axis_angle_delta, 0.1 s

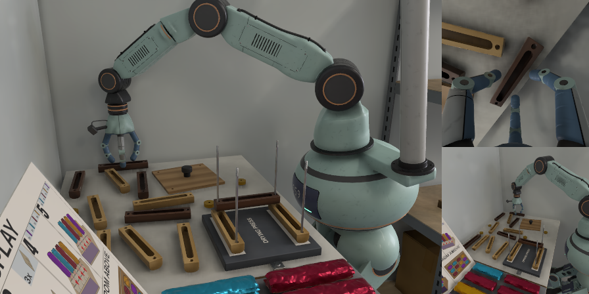R 521 -308 33, -1 0 -100, -1 -100 0, 56, tips 0 -36 147, 31 18 147, -31 18 147. Base. Camera 537 885 444, -26 -92 -31, -96 27 0

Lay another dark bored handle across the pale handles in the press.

position: 0.0 0.0 -0.9; rotation: -0.30 -0.92 0.25 0.1; gripper: 5.6; thumb: 0.0 -0.1 0.0; index: 0.1 0.0 0.0; middle: 0.0 0.0 0.0
base: 0.0 0.0 0.0
